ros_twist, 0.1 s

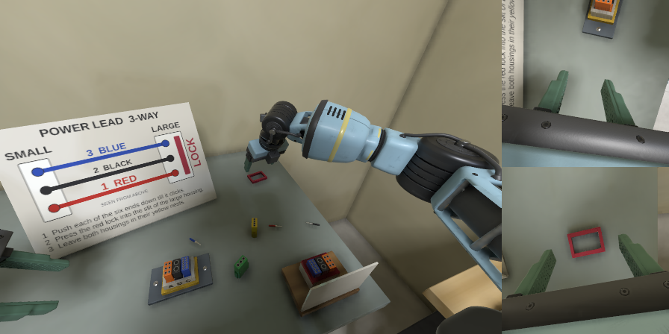R 702 -206 70, 44 6 -90, 16 -99 1, 86. L 430 225 120, 20 -42 -89, -98 -4 -20, 46. Base. Camera 229 -26 423, 77 -24 -59, -30 -95 0

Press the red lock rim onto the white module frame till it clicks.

right_twist: {linear: {x: -0.009, y: -0.004, z: -0.007}, angular: {x: 0.00, y: 0.00, z: 0.00}}
right_gripper: {position: 0.086}
left_twist: {linear: {x: 0.000, y: 0.000, z: 0.000}, angular: {x: 0.00, y: 0.00, z: 0.00}}
left_gripper: {position: 0.046}
cmd_vel: {linear: {x: 0.000, y: 0.000}, angular: {z: 0.00}}
